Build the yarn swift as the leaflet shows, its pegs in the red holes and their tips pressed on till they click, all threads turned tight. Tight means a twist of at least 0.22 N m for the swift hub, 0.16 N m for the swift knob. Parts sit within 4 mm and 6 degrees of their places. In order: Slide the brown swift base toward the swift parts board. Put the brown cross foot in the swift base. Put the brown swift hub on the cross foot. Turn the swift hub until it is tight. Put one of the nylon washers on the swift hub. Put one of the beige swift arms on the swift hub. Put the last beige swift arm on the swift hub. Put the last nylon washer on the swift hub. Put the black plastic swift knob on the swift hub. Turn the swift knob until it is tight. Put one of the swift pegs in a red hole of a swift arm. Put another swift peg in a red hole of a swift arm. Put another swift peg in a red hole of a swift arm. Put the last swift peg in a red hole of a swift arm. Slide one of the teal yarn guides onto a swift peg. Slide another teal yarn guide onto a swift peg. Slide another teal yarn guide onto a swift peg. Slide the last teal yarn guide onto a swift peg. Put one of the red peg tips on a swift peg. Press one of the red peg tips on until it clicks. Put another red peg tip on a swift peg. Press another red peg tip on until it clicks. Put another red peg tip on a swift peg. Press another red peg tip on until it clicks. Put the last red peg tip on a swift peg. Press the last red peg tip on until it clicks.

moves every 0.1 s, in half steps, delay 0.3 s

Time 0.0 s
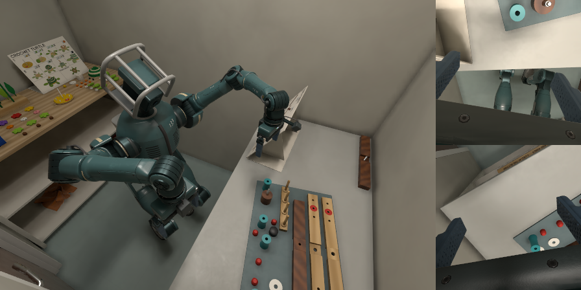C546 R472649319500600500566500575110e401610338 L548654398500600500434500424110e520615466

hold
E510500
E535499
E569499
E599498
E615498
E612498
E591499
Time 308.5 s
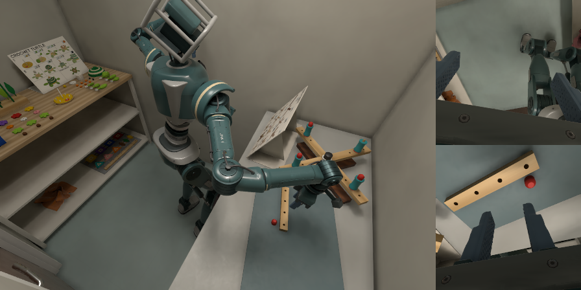C546 R568682349480597509454499411036e504625339 L455632570500600500561500421110e388610573

R485552495500490502500e494514501
R496528499500496500500
R500508500
hold
hold
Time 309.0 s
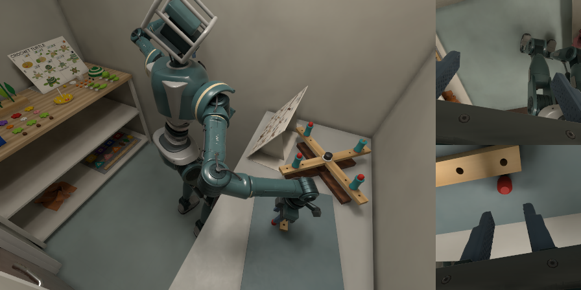C546 R555699345475597505480500402036e496627339 L455632570500600500561500421110e388610573

R502518502
R504538501
R504546501
R502544502e513518502
R502536500
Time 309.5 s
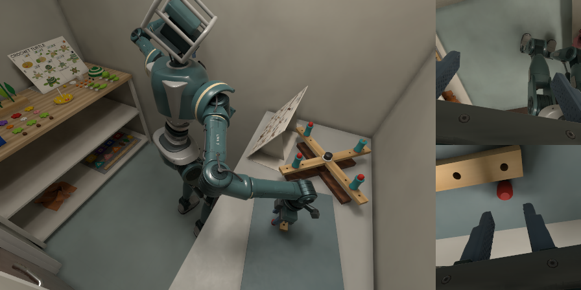C546 R555703345475597505480500402036e497627340 L455632570500600500561500421110e388610573

R502526500
R500514500
hold
hold
R500500500500500500476
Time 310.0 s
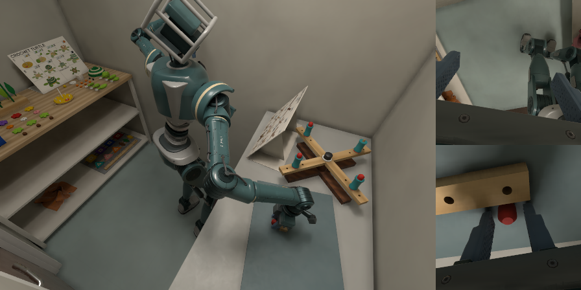C546 R556713345475597505480500402036e501630340 L455632570500600500561500421110e388610573

hold
hold
hold
hold
hold
hold
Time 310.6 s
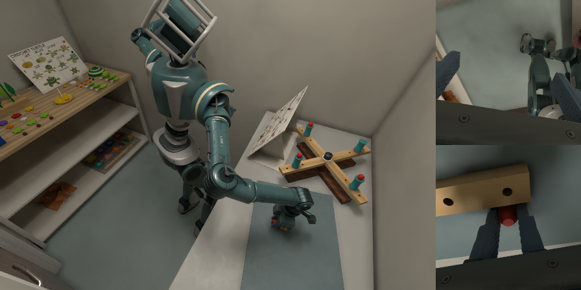C546 R556713345475597505480500402022e501630340 L455632570500600500561500421110e388610573

hold
R500476500
R500452498500498500500
R509442492500490500500e496488499
R521442482500476500500
R539442470500462500500
R550442460500450500500
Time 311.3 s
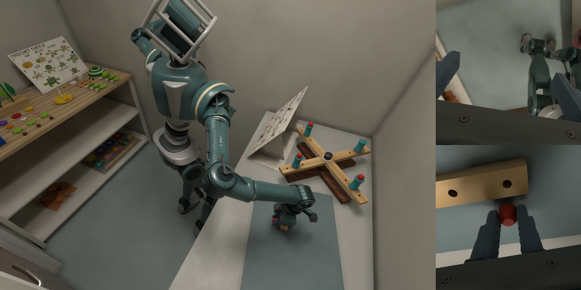C546 R556708345475597505481500402021e499628340 L455632570500600500561500421110e388610573

R557446457500442500500e543482502
R559448457498442500500e543486504
R561450454498440498500e548488506
R561454454500440498500e542488507
R561456454500440500500e542488509
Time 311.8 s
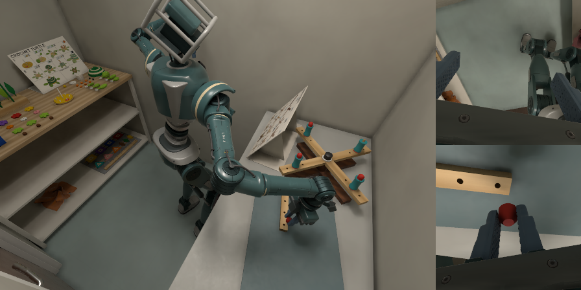C546 R566692337475597496518501402021e507624340 L455632570500600500561500421110e388610573

R561456454500438500500e545492510
R563456456500438498500
R563456456500438498500
R563458456498438498500
R565458458498438498500
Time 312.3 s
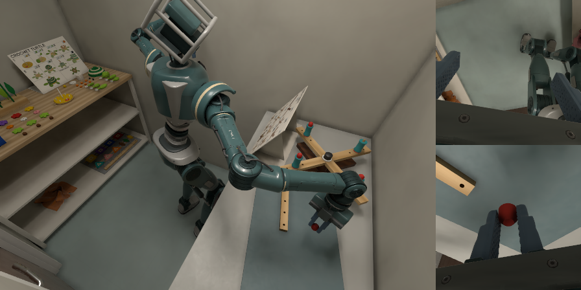C546 R583679324481597483568501427021e519621342 L455632570500600500561500421110e388610573

R564460458500440498500
R558464461500444498500
R545472469498454498500
R531480480498468498500
R516490489500484500500
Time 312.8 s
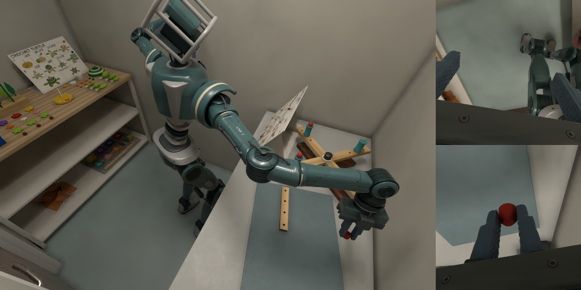C546 R600668313494597476597500475021e532618346 L455632570500600500561500421110e388610573

hold
hold
hold
B501501505
B504503519
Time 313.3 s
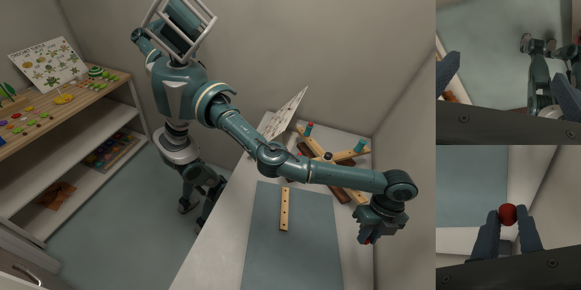C546 R608663308500597475600500500021e538618350 L455632570500600500561500421110e388610573

B507507537
B510510551
B512511557
B511510554
B508508544
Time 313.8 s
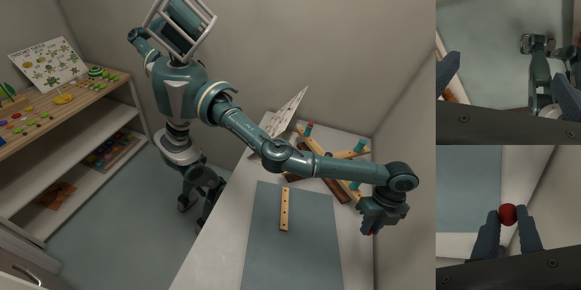C546 R616663318501597475600500506021e544618357 L449632571500600500565501424110e382610571

B505505526
B505501512
B513499516
B527499534
B539499550
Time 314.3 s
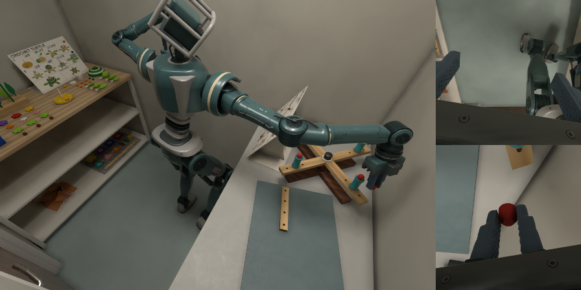C546 R638663356506597475597500523021e561618381 L429632576500600500577500436110e363610563

B545499557
B544500555
B535500545
R499498498500500498500 B521500528
hold
